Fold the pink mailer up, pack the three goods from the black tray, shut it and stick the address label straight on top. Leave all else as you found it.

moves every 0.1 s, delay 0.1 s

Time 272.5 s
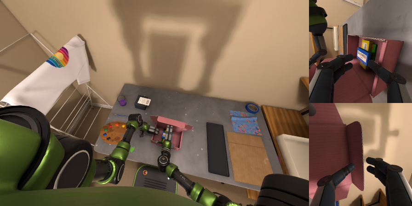C556 R531697326517474595485404476027t500478645i512522646m488522647e574656218 L506730328583551477451586514033t500526645i512476647m488475647e453658258

R514499483481481472500 L497474503506504500500t500490498i500508498m500508498
R514500485482482471500 L490474509517511503500t500480493i500515495m500515495
R513503488482482470500 L484476516526516504500t500497500i500502500m500502500
R513505492483482469500 L480477521531519505500t500506503i500496502m500496502
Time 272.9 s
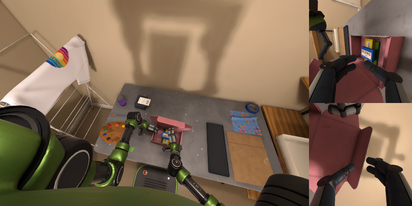C556 R535698321491495599458410492026t500478645i512522646m488521647e583651205 L504722330581554476451583526010t500513642i512486644m488486644e452658256

R514507495483482469500 L478477523533519504500t500510504
R516508496483482469500 L476476524534518503500
R518508498483481470500 L474475524534517502500
R521508499482481471500 L473475524534517502500
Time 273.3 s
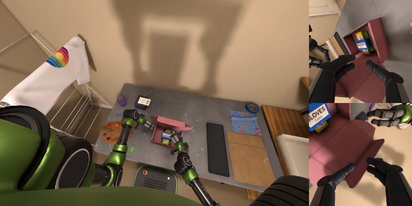C556 R540700319473522594430429497026t500478645i512522646m488521647e580648194 L497714338573566483458563565025t500522645i512480647m488479647e451658252

R525507501483479471500 L474476526535516502500
R528506502483478472500 L477478529536516501500
R532504503484476473500 L486482532536514501500
R535502504485474474500 L498486536536512501500
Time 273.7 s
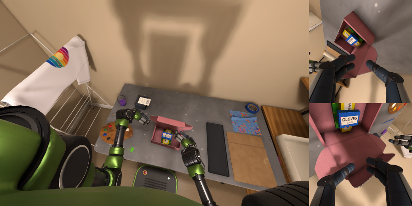C556 R547703319464546581414450490026t500478645i512522646m488521647e568648191 L489707346570571495471535589026t500522645i512479647m488479647e451658247

R539499505487472476500 L506491530529508501500
R542497506489470477500 L506496519518505500500
R544495508494468479500
R546494511500466481500 L501500501502500500500
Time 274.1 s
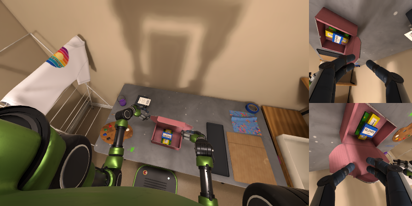C556 R561703321458571557410475464026t500478645i512522646m488521647e555651197 L489703357570571512482500598026t500522645i512479647m488479647e451658247

R546497519508466485500
R546502529516468489500 L500500498
R538504529517476493500
R524503519
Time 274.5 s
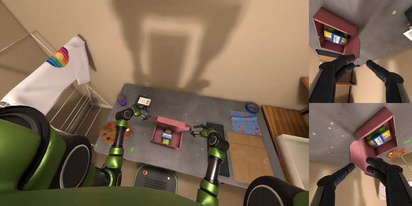C556 R574703326451574545425491434026t500478645i512522646m488521647e550655212 L489703357569571513482500598026t500522645i512479647m488479647e451658247

R510501507506495498500
hold
hold
hold
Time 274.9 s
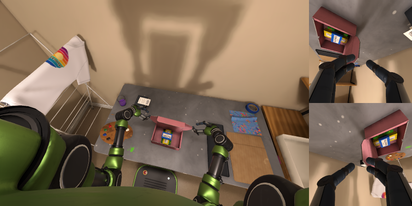C556 R580703331448571547433500426026t500478645i512522646m488521647e552657219 L489703357569571513482500598026t500522645i512479647m488479647e451658246

R490509502 L509509497
R482518505 L518518494
R476524506 L524524492
R478522505 L522522492
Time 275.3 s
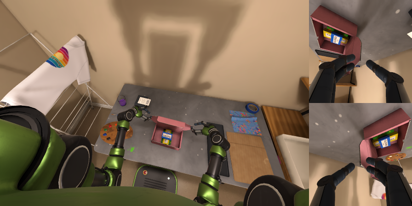C556 R576707332448571547433500425026t500478645i512522646m488521647e552657218 L493707356569571513482500598026t500522645i512479647m488479647e451658246

R483517503501500500500 L516517493
R488511502 L510511495
L505506497501500499500
hold
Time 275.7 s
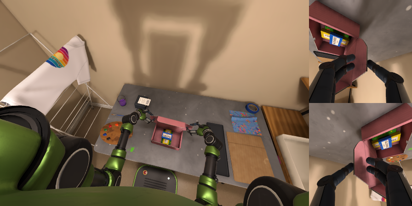C556 R571713334448571548433501426026t500478645i512522646m488521647e553657217 L498713355569571513482500598026t500522645i512479647m488479647e450658246

L501500499
hold
hold
hold
